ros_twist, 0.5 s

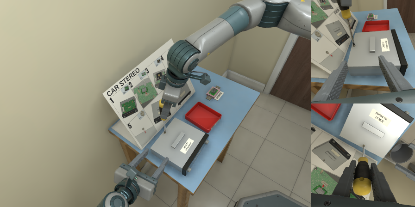R 677 37 203, 21 9 -97, -33 94 2, 32. L 639 169 102, 10 -88 -47, -99 -11 0, 70. Base. Camera 406 423 815, 40 -50 -77, -82 -56 -7

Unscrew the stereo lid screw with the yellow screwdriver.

right_twist: {linear: {x: 0.002, y: 0.002, z: 0.026}, angular: {x: 0.00, y: -0.01, z: -0.37}}
right_gripper: {position: 0.023}
left_twist: {linear: {x: 0.000, y: 0.000, z: 0.000}, angular: {x: 0.00, y: 0.00, z: 0.00}}
left_gripper: {position: 0.070}
cmd_vel: {linear: {x: 0.000, y: 0.000}, angular: {z: 0.000}}
